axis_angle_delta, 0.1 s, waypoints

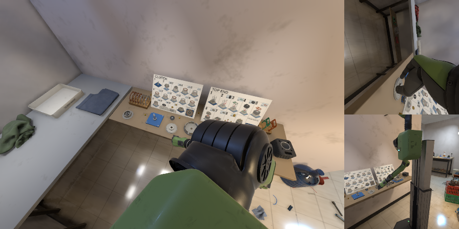R 300 -341 57, 47 -50 -72, 74 68 1, 13, tips 15 27 124, 15 66 125, 6 44 74, -10 40 66. Base. Head -49 54. Camera 98 -55 853, 38 -44 -81, -75 -66 0

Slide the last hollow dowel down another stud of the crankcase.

position: 0.0 0.0 0.0; rotation: 0.71 0.70 0.05 0.3; gripper: 1.2; thumb: 0.0 0.0 0.0; index: 0.0 0.0 0.0; middle: 0.0 0.0 0.0; ring: 0.0 0.0 0.0
base: 0.0 0.0 -9.7
head: 0.1 0.0
